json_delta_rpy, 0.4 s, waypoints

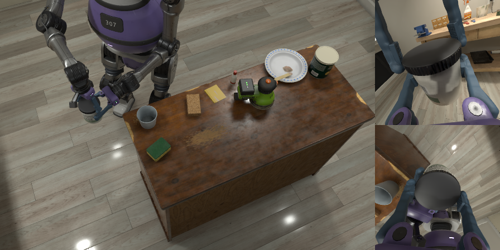R 561 79 168, 0 0 -100, -19 -98 0, 90. L 562 78 124, 86 -50 -8, -50 -86 0, 88. Camera 1164 724 1414, -46 -15 -87, -35 93 2

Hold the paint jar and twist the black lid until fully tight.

{"right": {"position": {"x": -2.6, "y": 1.1, "z": 0.7}, "rotation": {"roll": -0.3, "pitch": 0.0, "yaw": -41.3}, "grip": 0.80}, "left": {"position": {"x": 4.3, "y": -2.0, "z": 1.3}, "rotation": {"roll": 0.1, "pitch": 0.4, "yaw": 0.1}, "grip": 0.79}}
